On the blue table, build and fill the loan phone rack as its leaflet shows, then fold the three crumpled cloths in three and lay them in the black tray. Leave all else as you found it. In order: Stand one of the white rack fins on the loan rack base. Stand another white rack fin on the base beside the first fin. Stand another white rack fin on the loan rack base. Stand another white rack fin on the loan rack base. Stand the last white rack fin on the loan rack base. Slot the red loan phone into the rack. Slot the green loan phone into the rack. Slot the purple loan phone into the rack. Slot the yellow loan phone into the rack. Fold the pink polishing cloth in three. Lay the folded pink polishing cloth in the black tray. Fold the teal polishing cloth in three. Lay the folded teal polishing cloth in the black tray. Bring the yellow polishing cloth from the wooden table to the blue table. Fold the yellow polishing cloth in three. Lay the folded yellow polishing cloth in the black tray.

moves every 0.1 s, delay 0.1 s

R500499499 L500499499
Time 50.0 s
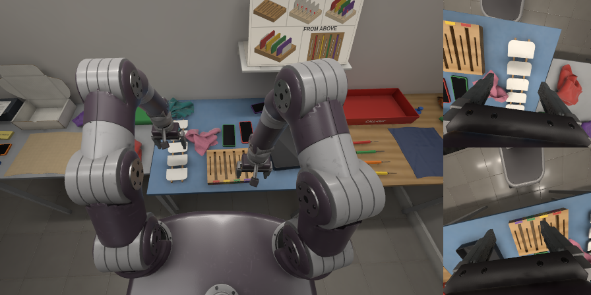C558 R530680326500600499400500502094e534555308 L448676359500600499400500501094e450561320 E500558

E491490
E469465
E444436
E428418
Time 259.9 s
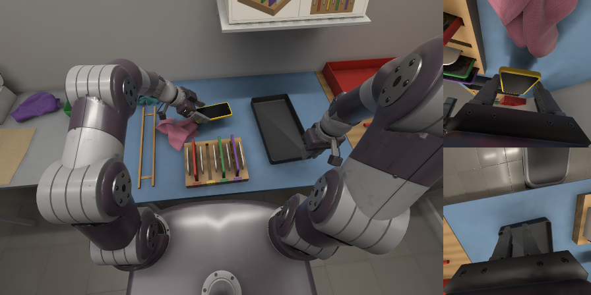C561 R571645321500600500401500490023e553534281 L484652373562577516475500597071e449562310 E497560

R500494499e500495500 L499493499e500497498
R500488499e500488501 L500487499e500491498
R499482499e500483501 L500482499e500484500
R500477499e499480499 L500477499500500500500e500480500
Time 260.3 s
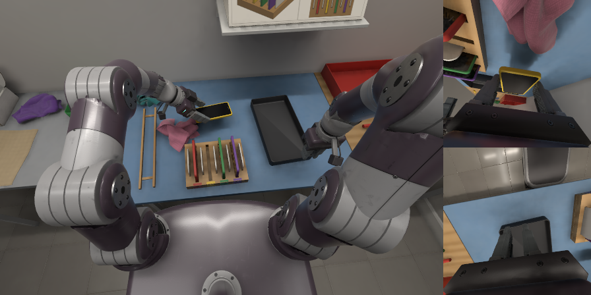C561 R571645321499600500401500490023e553535280 L484651373562577516475500597071e449563310 E497560

R500475499e499479497 L500474499e500478499
R500476499e499480498 L500475499e500478499
R499480499e500481500 L499480499e500481500
R499481499e500481501 L499480500e500482500
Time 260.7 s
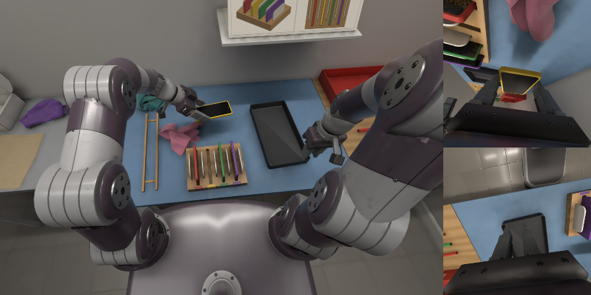C561 R571643321500600501401500490023e552535279 L484650373562577516475500597071e449563309 E497560

R500480499e500481500 L500479499e500481500
R500480499e500481500 L500480499e500481500
R500481499e500481501 L500481499e500482500
R500482499e501482502 L499481499e500482501
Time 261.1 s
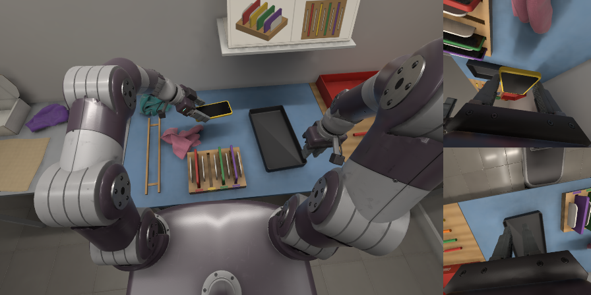C561 R571643321500600501401500490023e552535279 L484650373562577516475500597071e449563309 E497560

R500481499e500481501 L499480499e500481500
R499480499e500481500 L500479499e500480500
R499481498e500481500 L500480499e500481500
R500481498e500481501 L500481498e500482500
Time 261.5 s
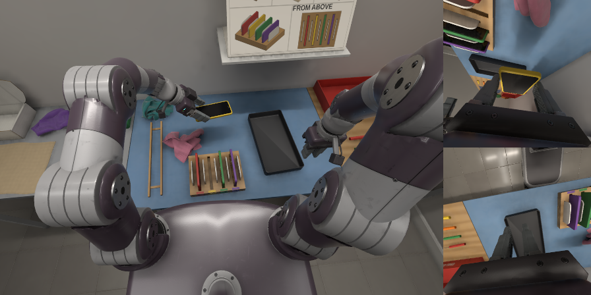C561 R571643321500600500401500490023e552535279 L484650373562577516475500597071e449563309 E497560

R500480499e500481501 L500480499e500481500
R500480499e500481501 L499479499e500481500
R500481499e500481501 L499480499e500481500
R499481499e500481501 L500480499e500481500
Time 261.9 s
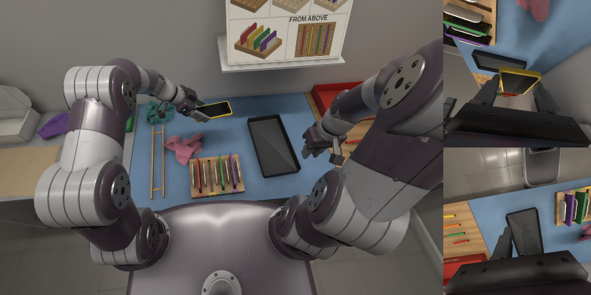C561 R571644321500600500401500490023e552535279 L484650373562577516475500597071e449563309 E497560

R499483499e501482502 L500482499e500482501
R500488499e502484505 L500487499e500486502
R500494499
hold
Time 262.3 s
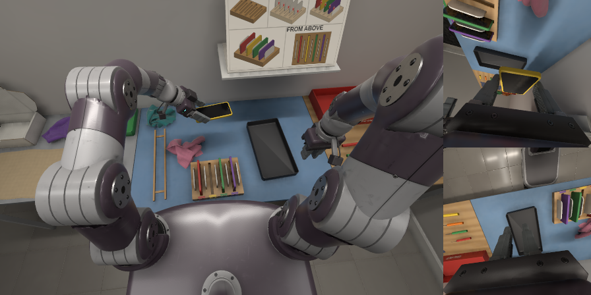C561 R571645321500600500401500490023e553535281 L484652373562577516475500597071e449563310 E497560

hold
hold
hold
L499499497499498498500
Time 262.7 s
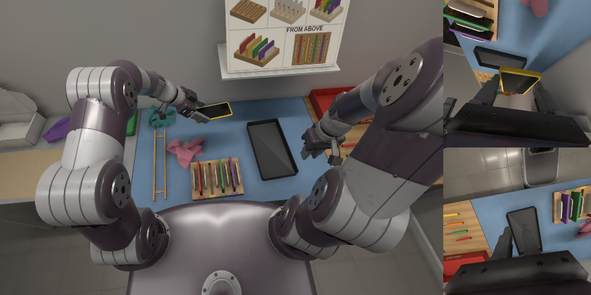C561 R571645321499600500401500490023e553534281 L484652373562577516475500597071e449563310 E497560

L499501495497497495500
L499503492495495492500
L499504489494492490500
L499505488493491489500
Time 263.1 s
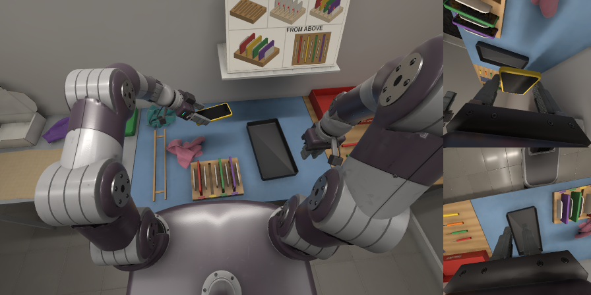C561 R571645321499600500401500490023e553534281 L484653371567572516469508595071e448564310 E497560

L499505487493492489500
L499505488493492489500
L498505488493491489500
L498506488492491488500
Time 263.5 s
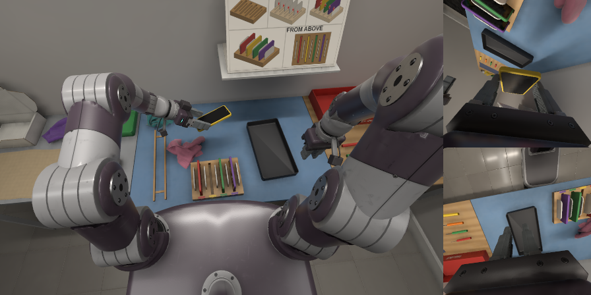C561 R571645321499600500401500490023e553534281 L484656366576562518459524588071e445566310 E497560

L499505488492492488500
L499505488493492489500
L498505489493492489500
L498506489493492489500
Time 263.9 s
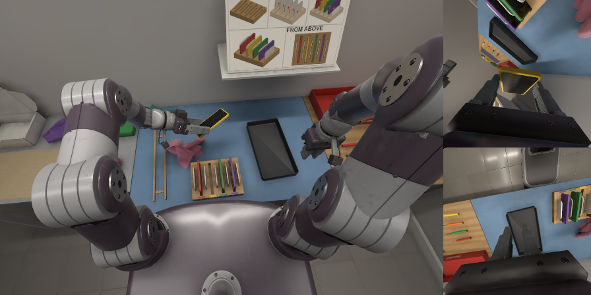C561 R571645321500600500401500490023e553534281 L483658361583551522453542578071e441570311 E497560

L499506488493491489500
L499505488493491488500
R499499499 L498505489493492488500
R493500501 L497505489492492489500
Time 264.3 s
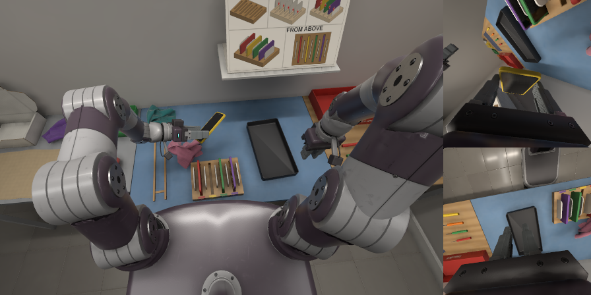C561 R571645321499600500401500490023e553534281 L483661357587539529452558566071e438575311 E497560

R486502504 L498505489492491489500
R476504507 L498506489493491489500
R467506511 L498505489493492488500
R463506512 L497505489493492488500
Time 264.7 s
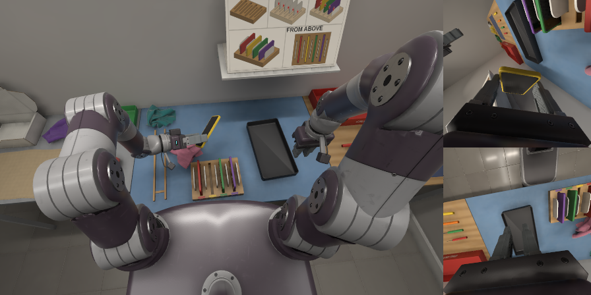C561 R563647324500600500401500490023e551534282 L482664353589528537455573552071e435581312 E497560

R462506512 L497506490493491489500
R462507512 L498506489493491489500
R462507512 L497505489493492489500
R462506513 L497505489493492489500
